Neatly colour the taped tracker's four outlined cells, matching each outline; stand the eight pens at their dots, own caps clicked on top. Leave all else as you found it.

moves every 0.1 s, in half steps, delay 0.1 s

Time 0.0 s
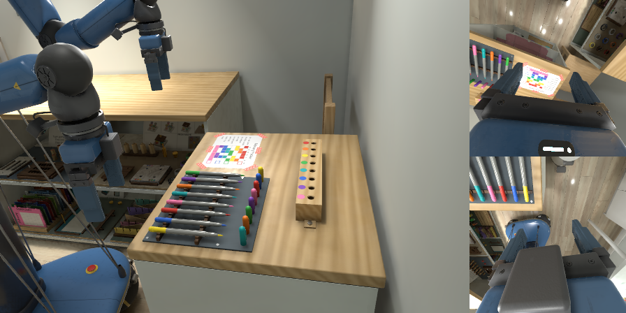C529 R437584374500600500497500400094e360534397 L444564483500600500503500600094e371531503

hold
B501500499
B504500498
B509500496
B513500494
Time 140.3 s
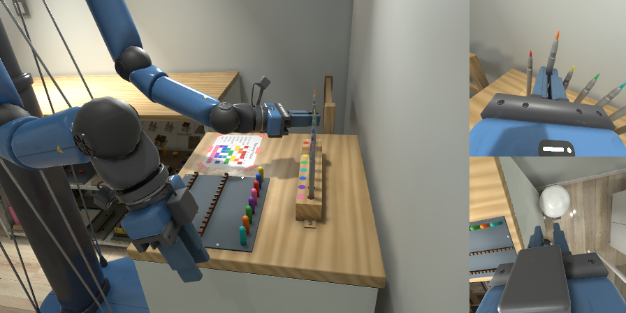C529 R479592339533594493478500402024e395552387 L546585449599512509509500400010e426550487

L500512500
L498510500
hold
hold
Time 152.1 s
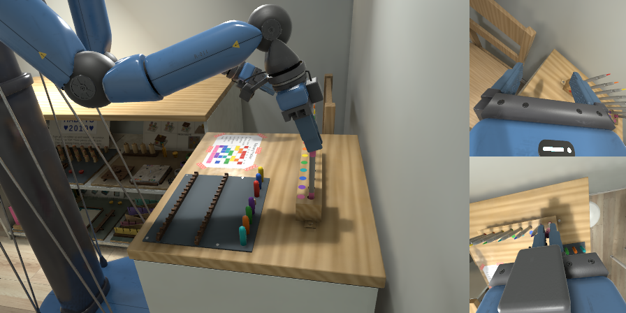C529 R533577396534594492478500403011e435536398 L527582498584554499518471406094e398553502

hold
hold
hold
hold
R500506500
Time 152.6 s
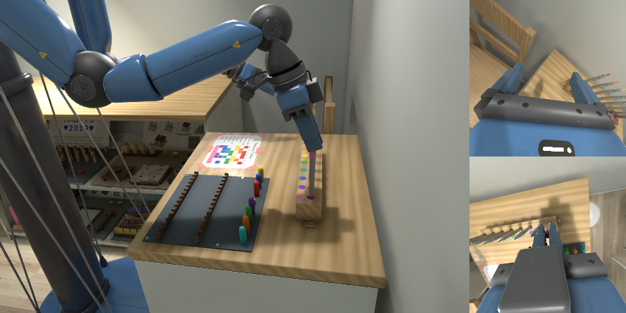C529 R533577396533594492478500403011e435536398 L527582498584554499518471406094e398553502

R500512500
R500510500
R500506500500500500513
hold
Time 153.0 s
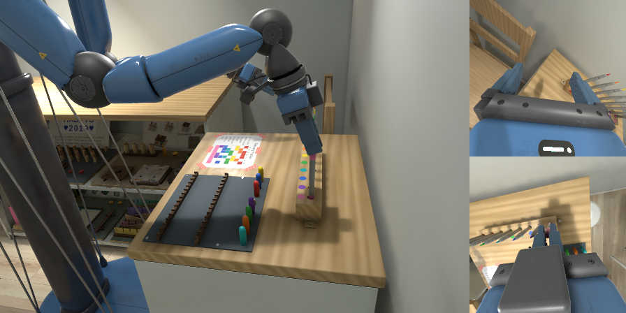C529 R533579396533594492478500403011e434536398 L528582498584554499518471406094e398553502

R500500500
hold
hold
hold
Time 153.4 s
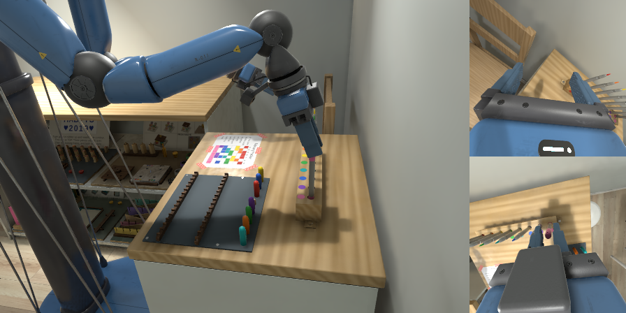C529 R533579396533594492478500403024e435536398 L527582498584554499518471406094e398553502

hold
hold
hold
hold
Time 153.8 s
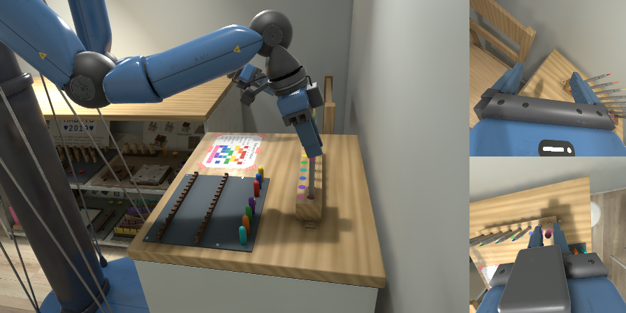C529 R533579396533594492478500403024e435536398 L528582498584554499518471406094e398553502

R498500500
hold
hold
hold
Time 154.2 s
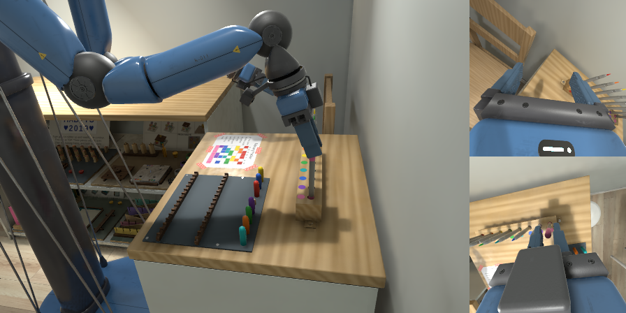C529 R533579397533594492478500403024e434536398 L528582498584554499518471406094e398553502

R494496501
R484494504
R469490507
R455488510
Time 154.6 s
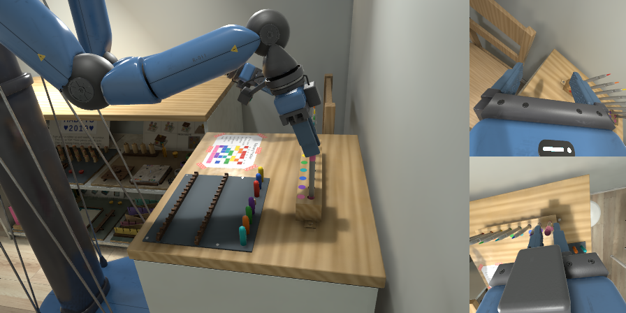C529 R531579397533594492478500403024e433537398 L528582498584554499518471406094e398553502

R449488511
R447492510
R442510507
R439530503
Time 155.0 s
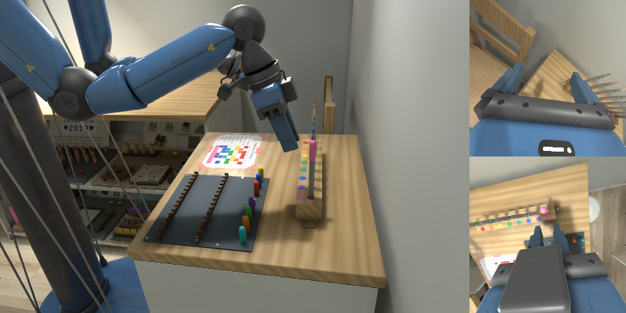C529 R521576399534594492478500403024e424543399 L527582498584554499518471406094e398553502

R437550502
R439566502
R447576502500498500500
R459576501
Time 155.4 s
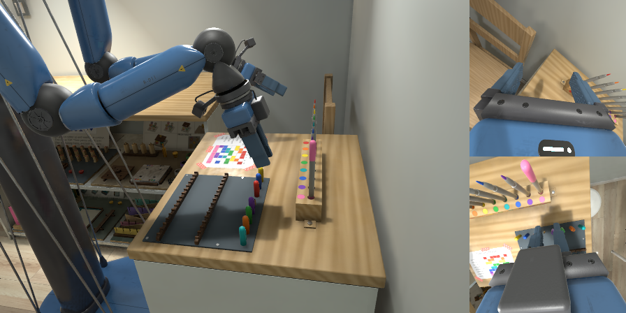C529 R507587400533594492478500403024e410549398 L528582498584554499518471406094e398553502

R476566501
R490550500
R498530500
R500514500
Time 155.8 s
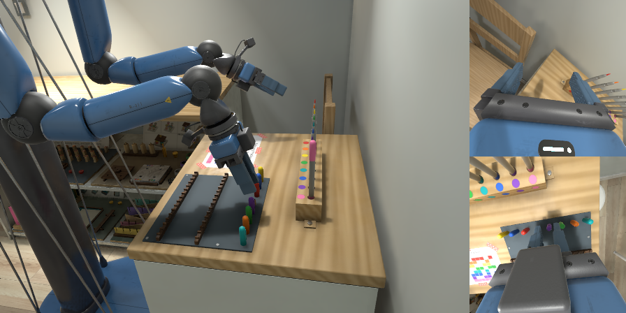C529 R501600400534594493478500402024e402551398 L527582498584554499518471406094e398553502

R500504500
hold
hold
R500500500
hold
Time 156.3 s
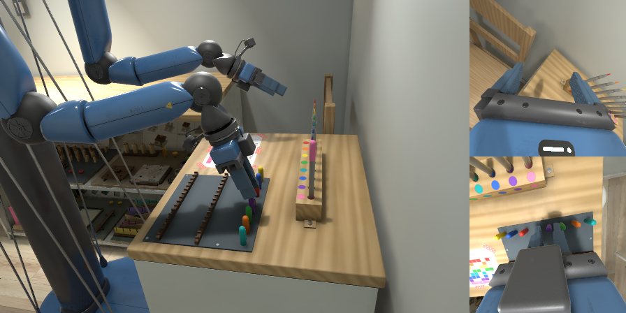C529 R501603400533594493478500402024e402551398 L527582498584554499518471406094e398553502

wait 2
R500508500
R500518500
R500532498
R500540498
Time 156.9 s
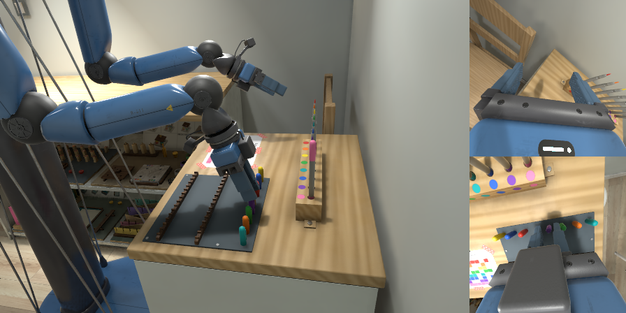C529 R501605400534594493479500402024e402551398 L527582498584554499518471406094e398553502

R500532500
R500518500
hold
hold
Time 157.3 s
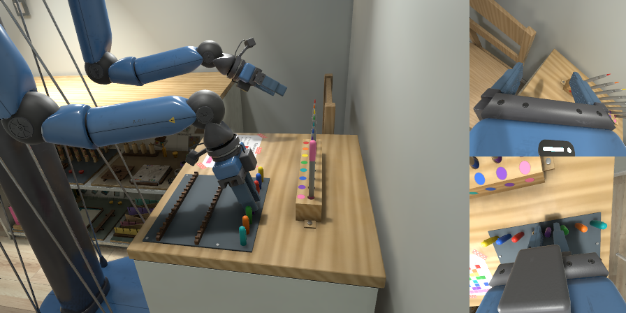C529 R501612400533594493478500402024e402551398 L528582498584554499518471406094e398553502

R500498500500500500476
hold
R500500500
hold
hold
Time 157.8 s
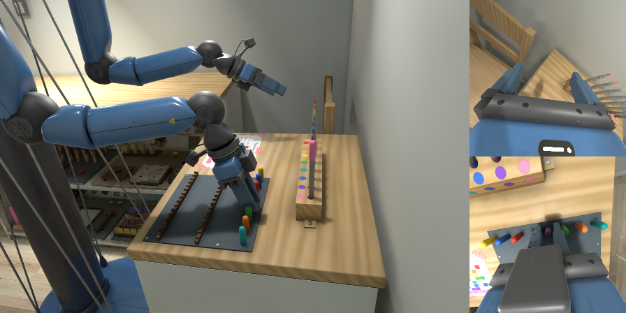C529 R501612400533594493478500402020e402551398 L528582498584554499518471406094e398553502

hold
hold
hold
R500486500
R500466500
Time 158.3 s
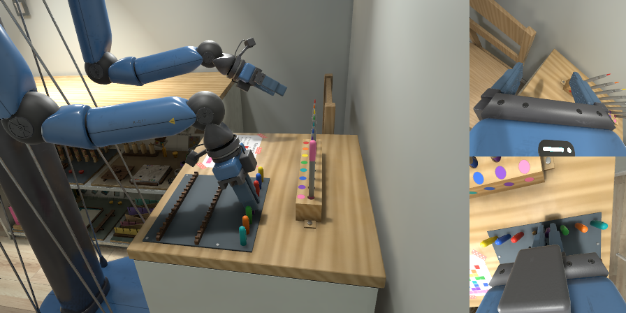C529 R501612400533594493478500402011e402551398 L528582498584554499518471406094e398553502

R500436502
R503410503
R513398505
R526398508
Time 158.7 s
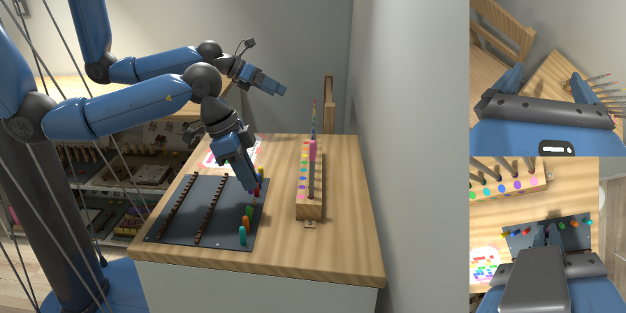C529 R502596400534594493478500402011e402551398 L527582498584554499518471406094e398553502

R538402514
R549406518
R562416519
R572428519
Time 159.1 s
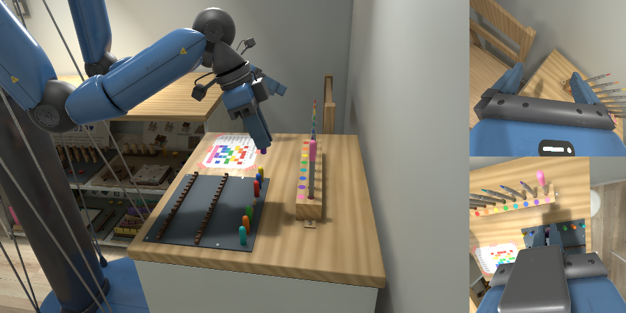C529 R511574403534594493479500402011e414547400 L527582498584554499518471406094e398553502

R581448514
R584468510
R570486503
R551500497502502500500
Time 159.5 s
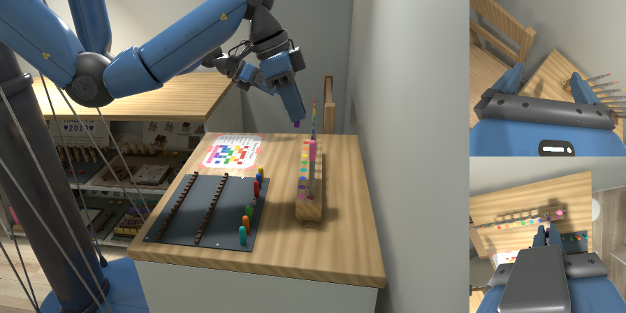C529 R529565406533594492478500402011e433537402 L528582498584554499518471406094e398553502

R530510495
R513514495500500498500
R503510497
R500506500
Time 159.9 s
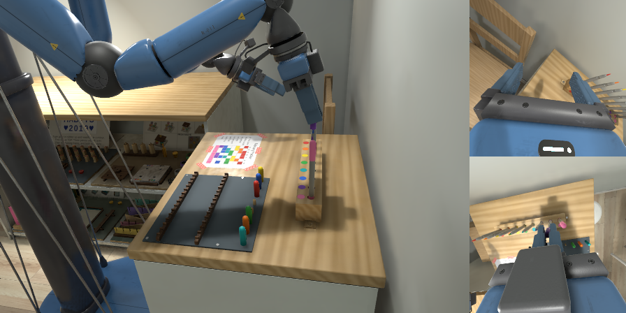C529 R535567405533594493478500402011e439533402 L528582498584554499518471406094e398553502

hold
hold
R500500500
hold
hold
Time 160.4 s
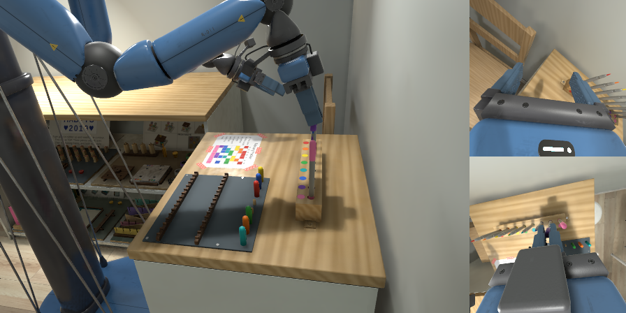C529 R535567405533594493478500402011e438533402 L528582498584554499518471406094e398553502

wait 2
R498506498
R498512498
R498516498
R500520498
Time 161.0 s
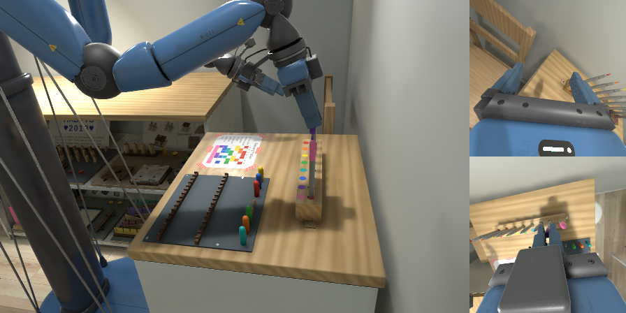C529 R534569405533594493478500402011e438534402 L528582498584554499518471406094e398553502

R500522500
R498522500
R498518500
R500512500
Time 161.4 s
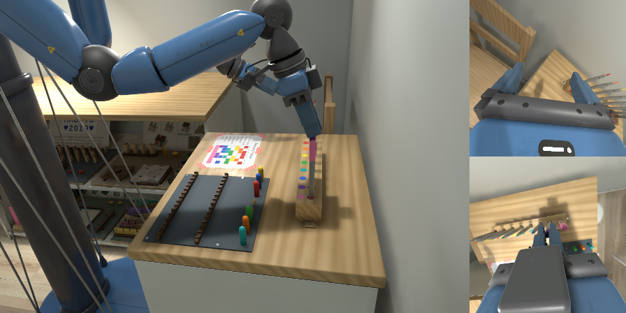C529 R534574405533594492478500402011e437534402 L528582498584554499518471406094e398553502

hold
R500500500
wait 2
R500506500
R500514500
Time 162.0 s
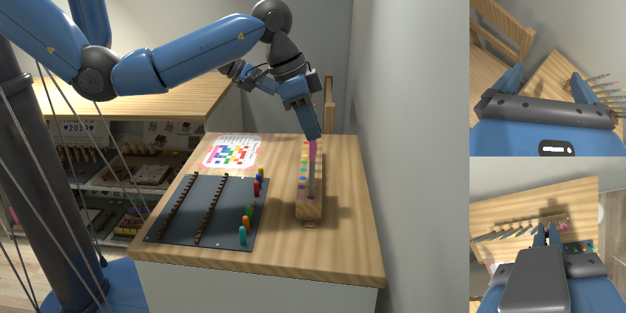C529 R534575405533594493478500402011e436535402 L528582498584554499518471406094e398553502

R500518500
R500518500
R500520500
R498520500
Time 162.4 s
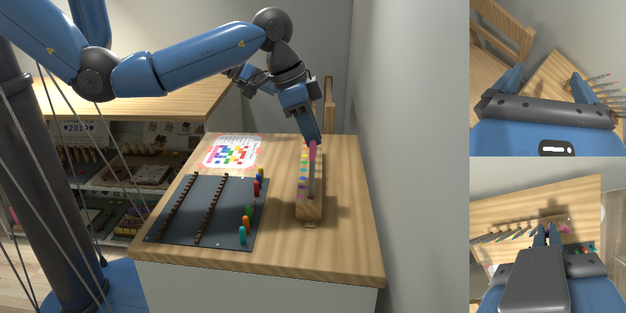C529 R534579405533594493478500402011e436535402 L528582498584554499518471406094e398553502

R496528499
R498534498
hold
hold
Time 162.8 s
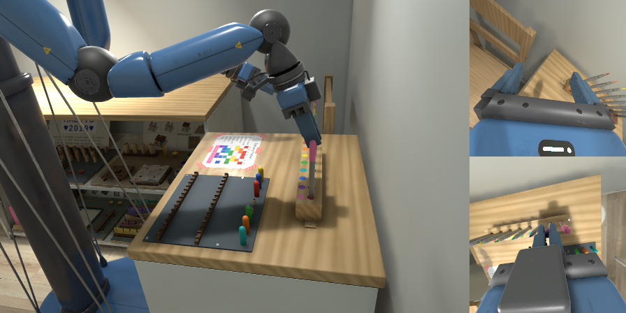C529 R534579405536593492478500402011e436535402 L527581498584554499518471406094e398553502

R498522498
R498510498
R500500498
R500490498
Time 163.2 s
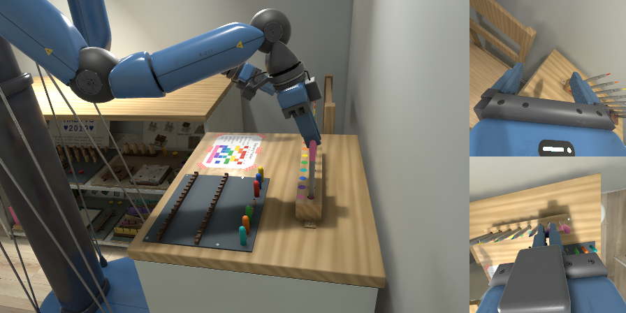C529 R534579405534594492478500402011e436535402 L527582498584554499518471406094e398553502

R500484500
R498486500
R498492500
hold
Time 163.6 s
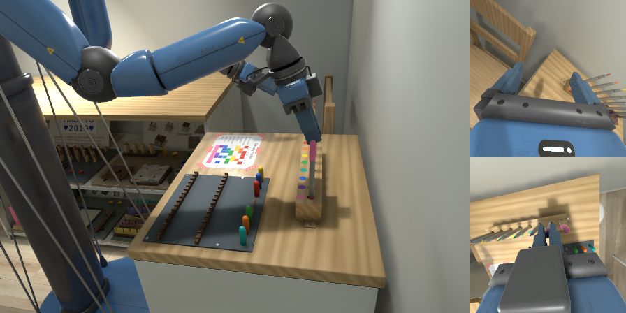C529 R534577405533594493478500402011e436535402 L528582498584554499518471406094e398553502

hold
hold
hold
hold
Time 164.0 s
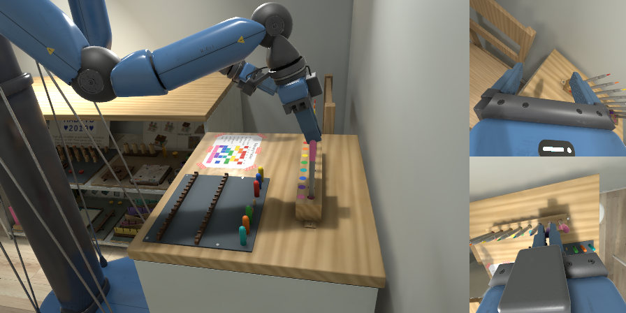C529 R534577405533594493478500402011e436535402 L528582498584554499518471406094e398553502

R498504500
R500510500
R500512500
R500508500500500500513
hold
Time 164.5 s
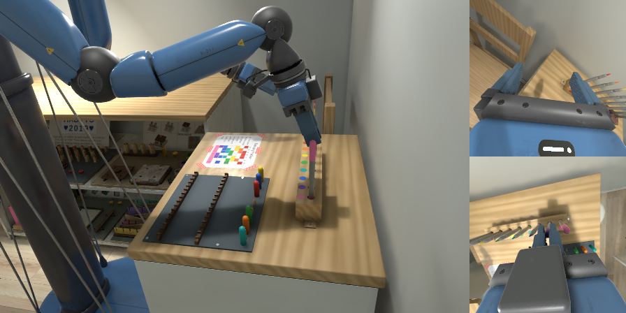C529 R534578405533594492478500402011e436535402 L527582498584554499518471406094e398553502

hold
hold
hold
hold
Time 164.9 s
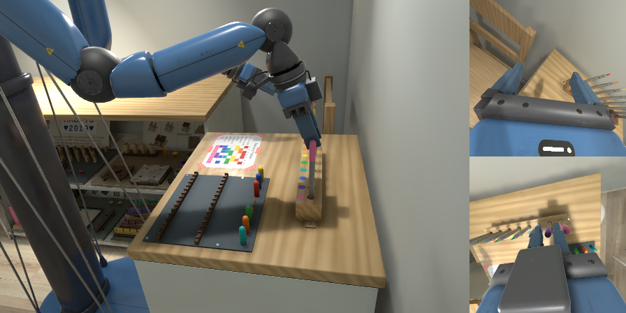C529 R534579405533594492478500402024e436535402 L527582498584554499518471406094e398553502

R494498501
R484496504
R469490507
R453486511
R448486516
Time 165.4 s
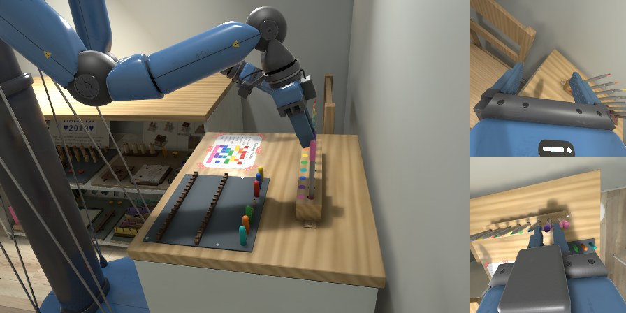C529 R531578406533594493478500402024e433537402 L528582498584554499518471406094e398553502

R450494522
R450512532
R450532540
R451552546
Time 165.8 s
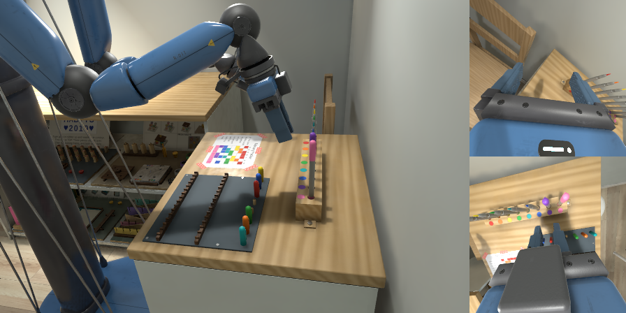C529 R521577410534594492478500402024e423543403 L527582498584554499518471406094e398553502

R453566547
R460574540
R468574530
R480564519
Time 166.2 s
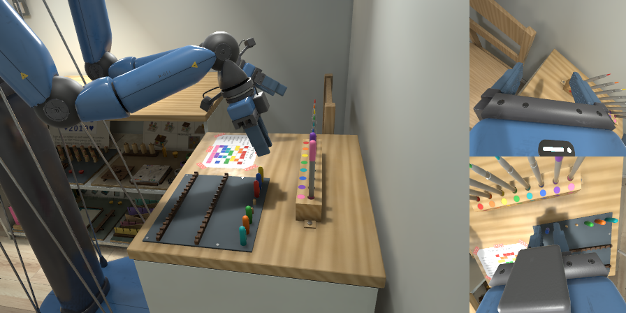C529 R509591421534594492478500402024e413547405 L527582498584554499518471406094e398553502

R490550509
R497530503
R500514500
hold
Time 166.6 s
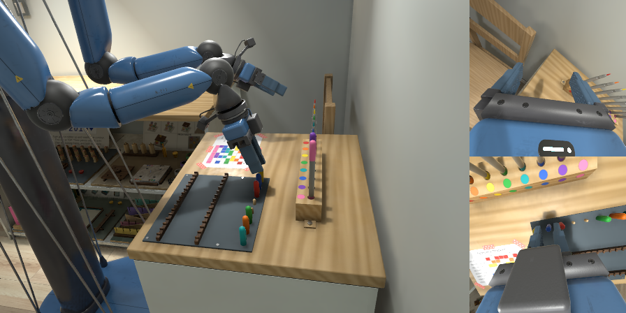C529 R506603423533594492478500402024e410549405 L528582498584554499518471406094e398553502

hold
hold
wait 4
R502508500
R502520500
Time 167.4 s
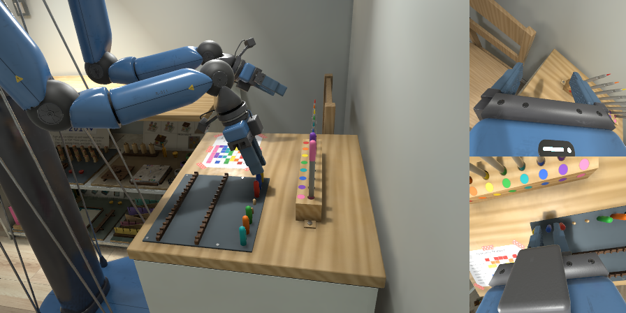C529 R506603423533594492478500402024e410549405 L528582498584554499518471406094e398553502

R502532500
R500540500
R500532500
R498518500
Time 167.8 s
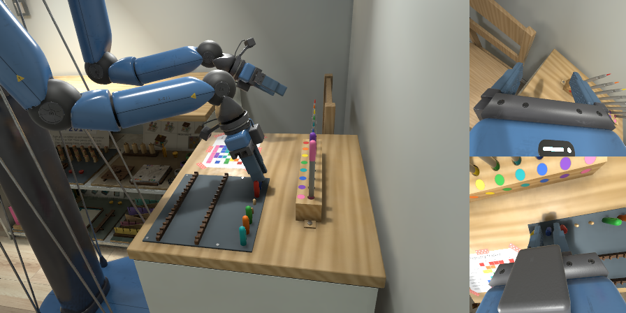C529 R507610423533594492478500402024e411548405 L527582498584554499518471406094e398553502

hold
R498502498
R500500500500500500476
R500500500
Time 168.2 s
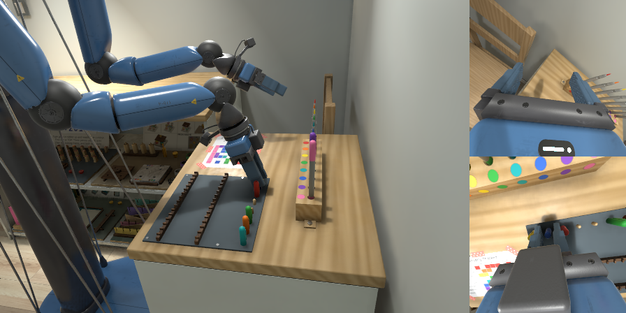C529 R507612423533594492478500402024e411548405 L527582498584554499518471406094e398553502

hold
hold
hold
hold
hold
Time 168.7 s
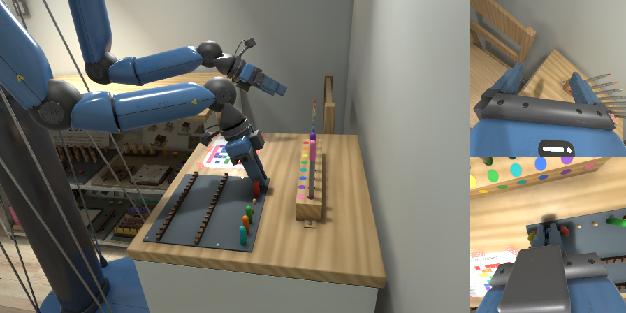C529 R507612423533594492478500402012e411548405 L528582498584554499518471406094e398553502

hold
R500486500
R500468500
R500438500
R502410500
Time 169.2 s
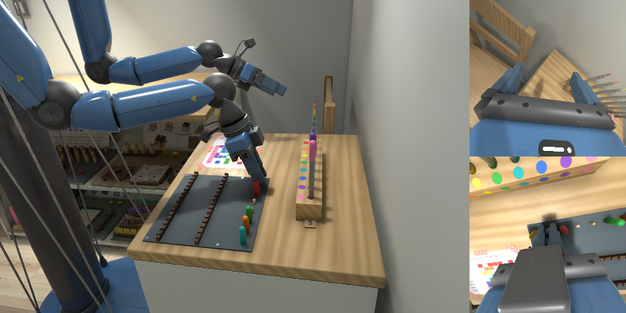C529 R507609423534594493478500402011e411548405 L528582498584554499518471406094e398553502

R511398495
R523396493
R532400489
R542406486
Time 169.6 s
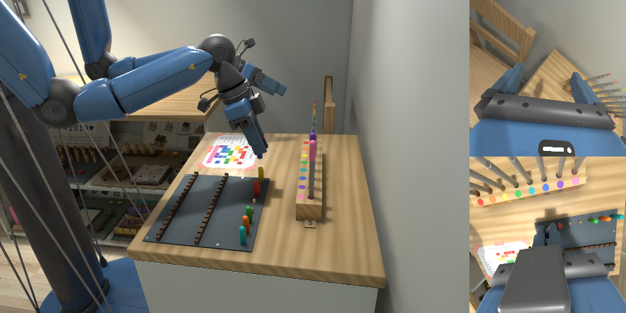C529 R509588422534594493478500402011e414547405 L527582498584554499518471406094e398553502

R556416483
R567426479
R573448477
R575470479
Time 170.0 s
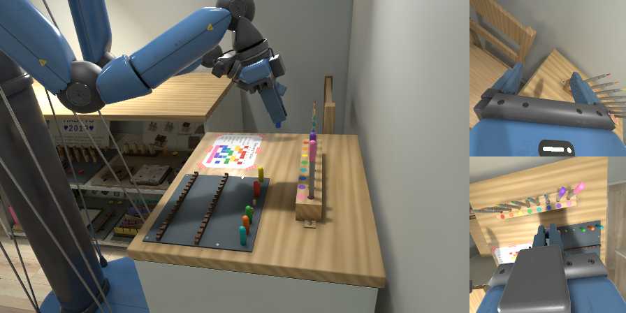C529 R521569418533594493478500402011e428540407 L527582498584554499518471406094e398553502

R564488483
R546500487
R527508494
R512512497
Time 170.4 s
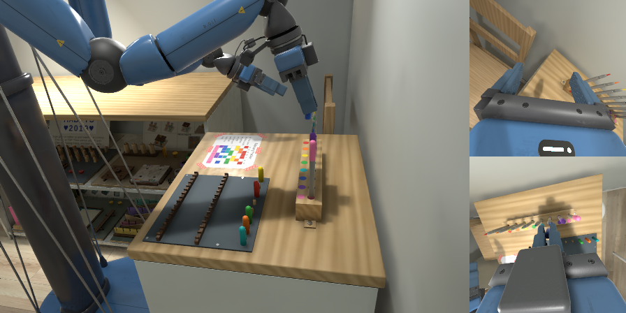C529 R535565415533594492478500402011e440532406 L528582498584554499518471406094e398553502

R503510497
R500508498
R500504500
hold
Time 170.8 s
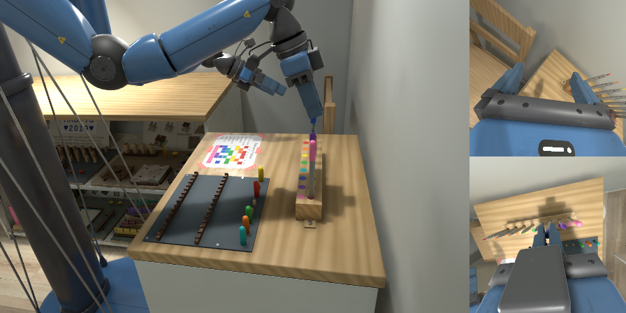C529 R537567414533594492478500402011e440531406 L527582498584554499518471406094e398553502

hold
hold
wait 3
R500504500
R500512498
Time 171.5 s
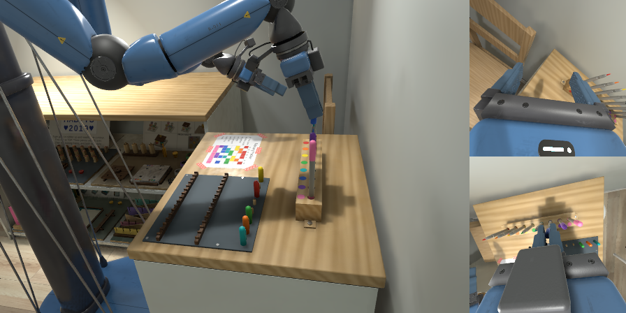C529 R537568414533594492478500402011e440531406 L527582498584554499518471406094e398553502

R498518498
R498520500
R500520500
R500520500
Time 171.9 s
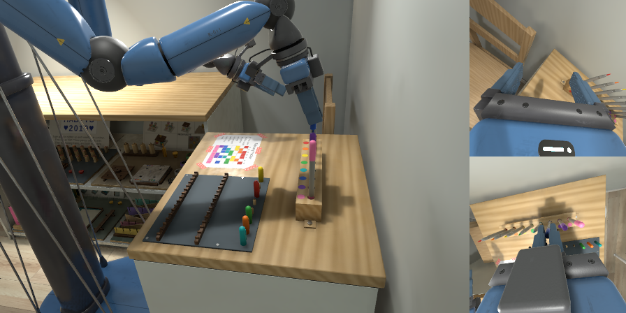C529 R537571414533594492478500402011e440532406 L528582498584554499518471406094e398553502

R500516500
R500512500
hold
R500502500
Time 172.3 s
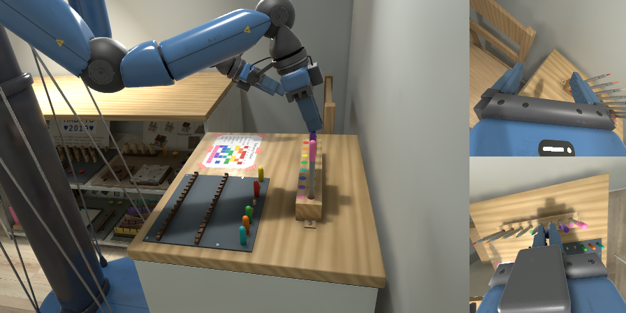C529 R537575414533594492478500402011e439532406 L528582498584554499518471406094e398553502

hold
hold
R500506500
R498514500
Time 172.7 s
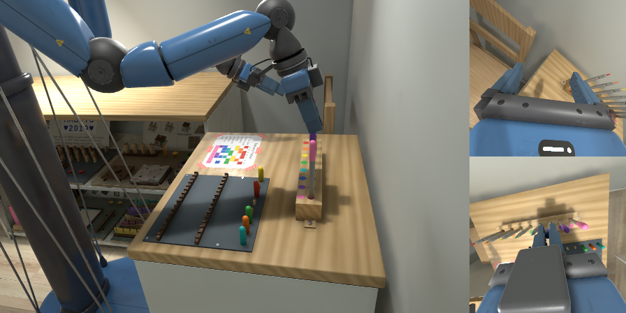C529 R537576414533594492478500402011e439532406 L528582498584554499518471406094e398553502

R498518500
R500518500
R500520500
R500520500
